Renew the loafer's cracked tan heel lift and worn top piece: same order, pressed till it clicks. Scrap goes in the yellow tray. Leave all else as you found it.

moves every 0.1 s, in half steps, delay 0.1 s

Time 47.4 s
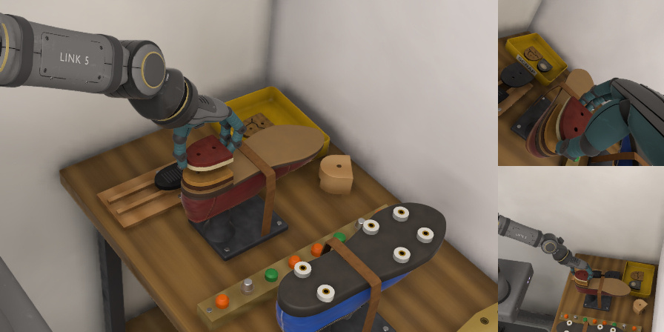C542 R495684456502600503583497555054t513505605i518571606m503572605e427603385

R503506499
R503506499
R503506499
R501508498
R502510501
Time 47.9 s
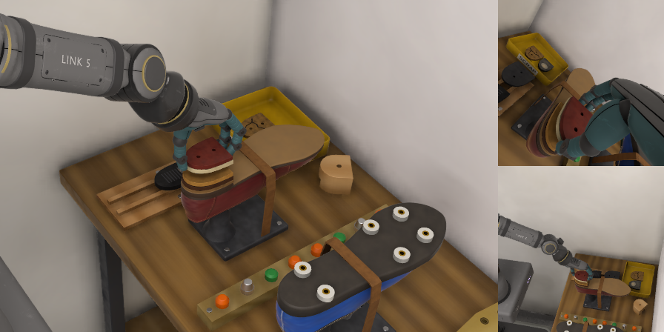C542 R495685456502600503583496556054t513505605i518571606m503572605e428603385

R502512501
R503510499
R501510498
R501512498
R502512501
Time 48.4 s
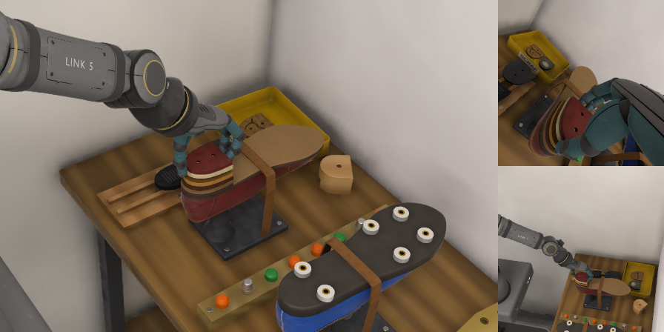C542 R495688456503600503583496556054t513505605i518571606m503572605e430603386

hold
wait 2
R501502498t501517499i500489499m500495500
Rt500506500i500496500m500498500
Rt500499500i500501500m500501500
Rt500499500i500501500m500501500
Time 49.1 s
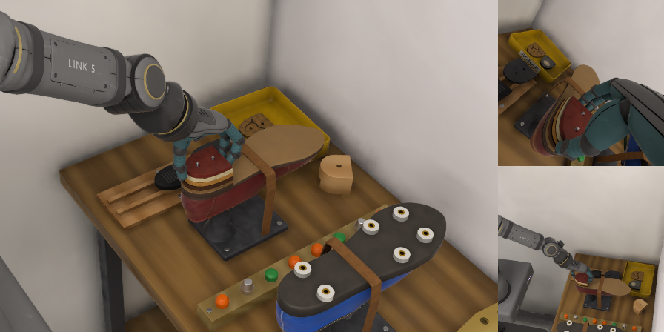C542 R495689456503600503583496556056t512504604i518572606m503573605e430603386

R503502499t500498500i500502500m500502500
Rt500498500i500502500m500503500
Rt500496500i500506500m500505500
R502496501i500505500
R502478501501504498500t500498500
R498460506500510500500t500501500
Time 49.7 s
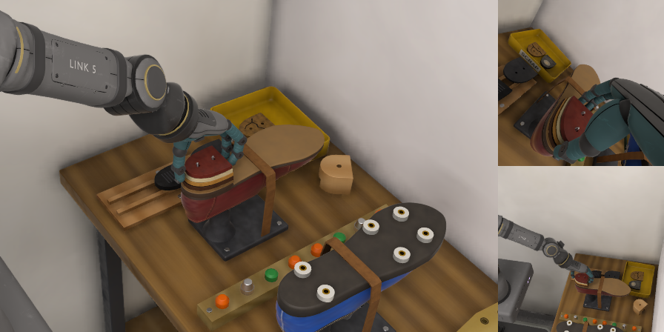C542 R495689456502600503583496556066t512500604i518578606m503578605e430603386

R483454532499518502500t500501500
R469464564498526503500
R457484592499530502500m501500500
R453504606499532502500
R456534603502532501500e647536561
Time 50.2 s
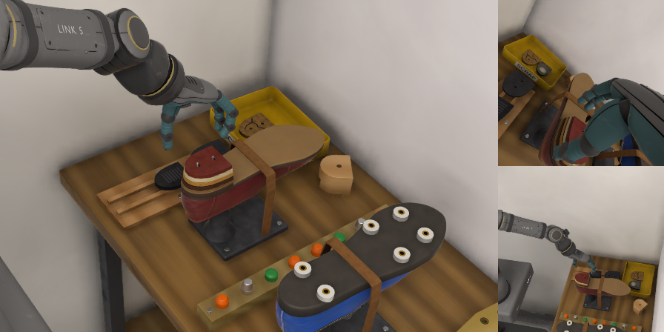C542 R489682468502600501591498542066t512500604i518578606m503578605e439604389

R464564589502534501500e633556585
R477596562500534500500e597564595
R489614538500532500500e565566593
R497620519500528500500e546562582
R500614510500524500500e535558570
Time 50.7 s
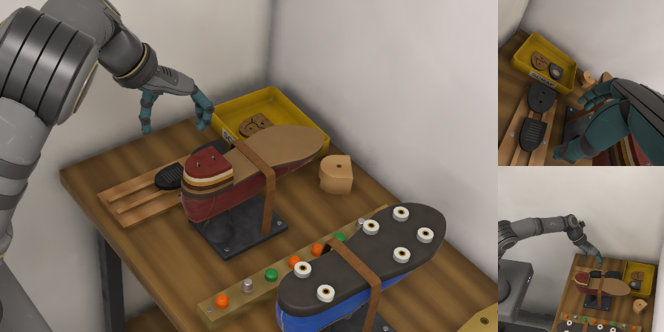C542 R483699484501600500598499517066t512500604i518578606m504578605e461617408

R501592506e524548550
R502566501
R501536498
hold
hold
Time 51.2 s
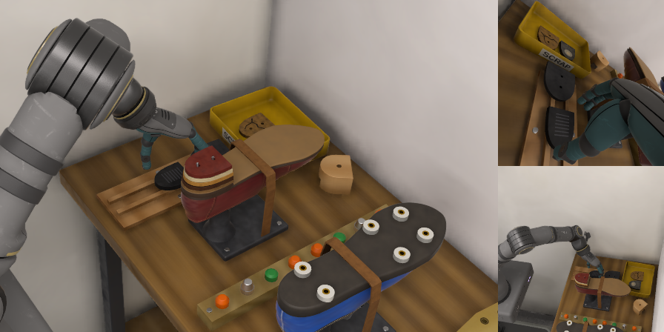C542 R483716485501600500600499509066t512500604i518578606m504578605e465624416

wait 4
R501498498
hold
hold
R501510498
R503524499
R501532498
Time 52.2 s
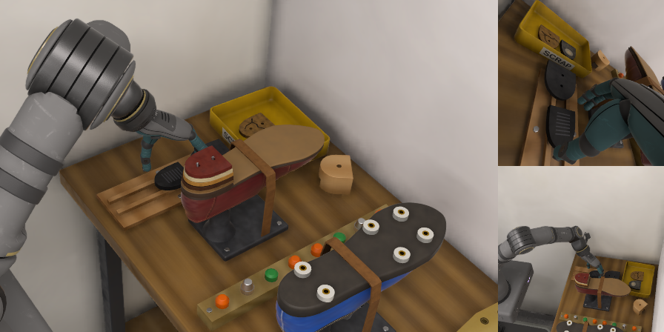C542 R483717484501600500600499509066t512500604i518578606m504578605e465625416

R501530498
R501520498
hold
hold
hold
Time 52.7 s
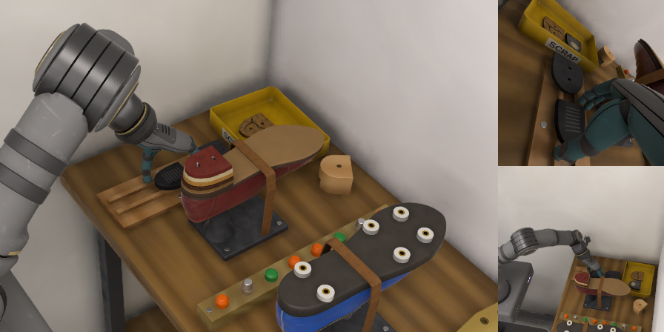C542 R483722484501600500600499509066t512500604i518578606m504578605e465627418

Rt500503500i500498500m500497500
Rt500505500i500496500m500495500
Rt500505500
Rt500505500i500496500m500495500
Rt500505500i500496500m500495500
Rt500505500i500496500m500495500
Rt500501500i500496500m500498500
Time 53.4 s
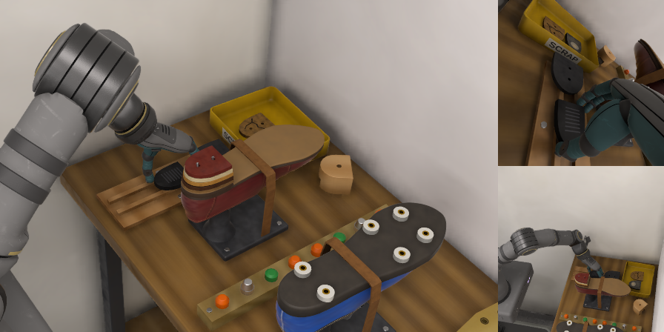C542 R483722484501600500600499509055t512504604i518572606m504571605e465627418

Rt500504500i499499500
Rt501509500i499496500m500498499
Rt501515499i499493499m500496499
R501496498t501516499i500492499
R501476498t501516499i500491499m500494499
R501450498
R502418494i499490500
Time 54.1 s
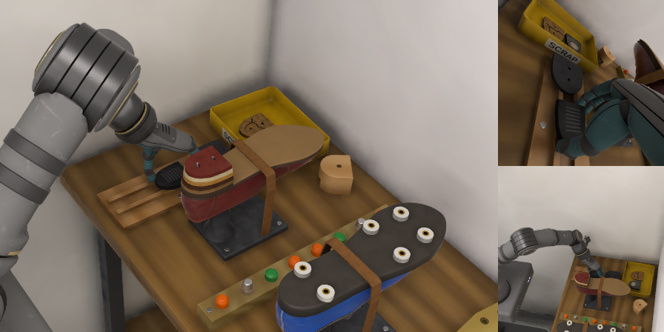C542 R483720484501600500600499509051t513507604i518571605m503570605e465625416

R502392489t500514499e478450451
R503376485e472446442
R505370482e467446439
R510372471e457448435
R516376458
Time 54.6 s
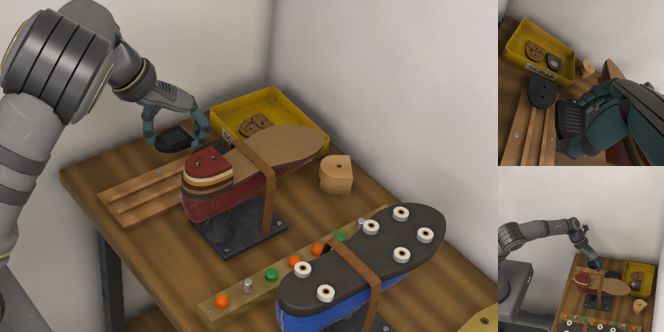C542 R483695482501600500600499509051t512507604i518571606m503570605e458613404

R528394437
R538412419
R547440402
R549460400
R542478413
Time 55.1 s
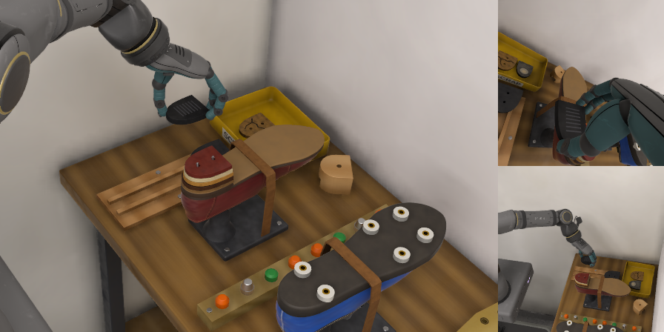C542 R490675466501600500600499510051t512507604i518571606m503570605e437604389

R533486438
R519492465
hold
R503500495
hold
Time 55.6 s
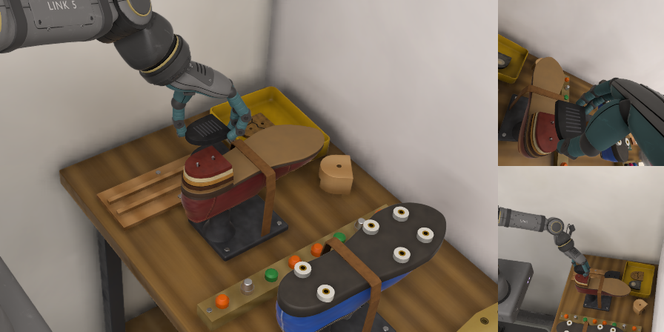C542 R496673455501600500600499510051t512507604i518571606m503570605e427604387

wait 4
R502502501
hold
hold
hold
R501520498502502501500
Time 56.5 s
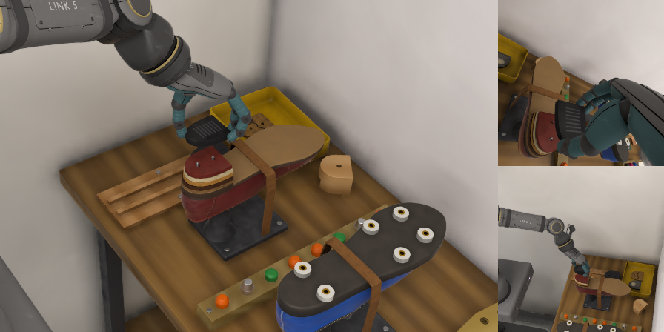C542 R496673455501600500600499509051t512507604i518571606m503570605e428603387

R503542499502504501500
R503556499504504501500
R502552501504504501500
R502534501
hold
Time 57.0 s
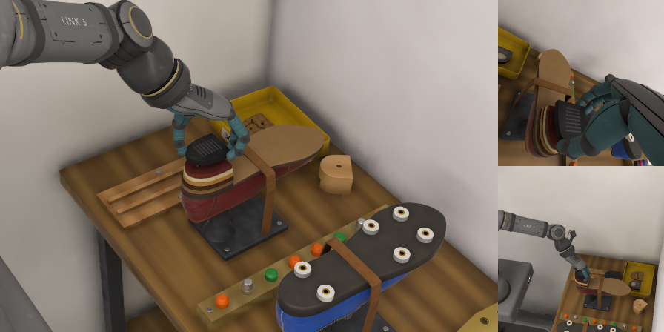C542 R496683455501600502600499507051t512507604i518571606m503570605e434604388

hold
R501500498
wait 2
R503502499
R503504499
R503506499
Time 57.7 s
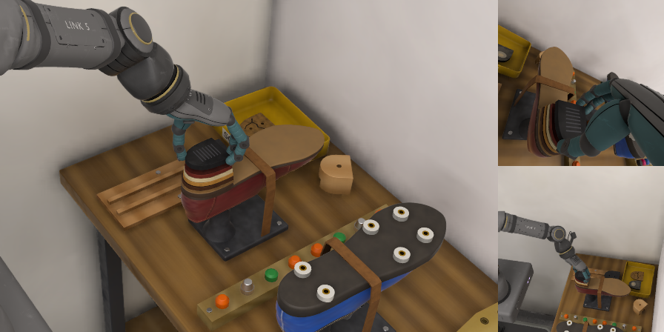C542 R496684455501600503600499506051t512507604i518571606m503570605e434604388

R501506498
R501506498
R501506498
Ri498491499m502495500
hold
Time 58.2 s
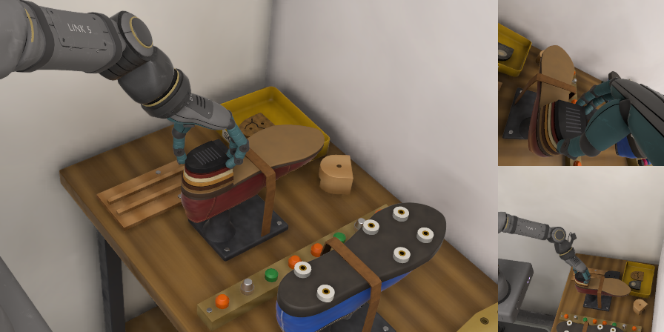C542 R496685455501600503600499507051t512507604i518571605m504570605e435604388

hold
Rt500507500i499495500m500497500
Rt500501500i501500500m499500500
R503500499t500499500i500501500m499501499
Rt500499500i500501500m500502499
Rt500498500i500502500m500502500
Rt500498500i500503500m500503500
Rt501495500i500506500m500506500
R500496500i500504500
R500484500t501497500
R500470500
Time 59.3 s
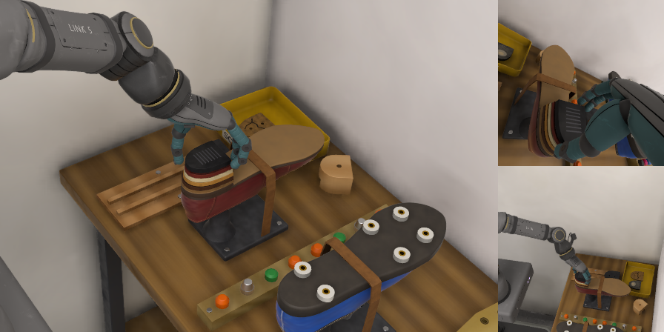C542 R496685455501600502600499507065t513501604i518578605m503578605e434604388

R503466499
R500468500
R486480503t500501500
R471488504
R454496507
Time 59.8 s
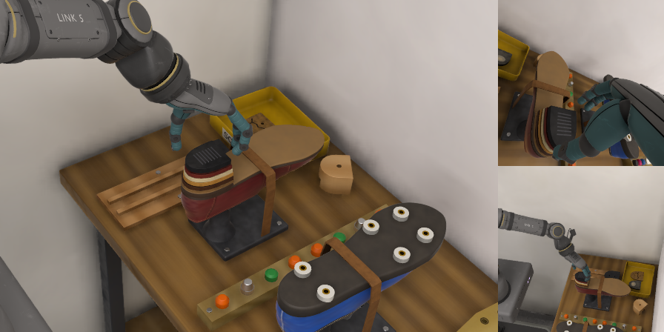C542 R494679455501600503600499507065t513500604i518578605m503578605e429603387

R447502507
R458512508
R476522503
R494518501
R500510500
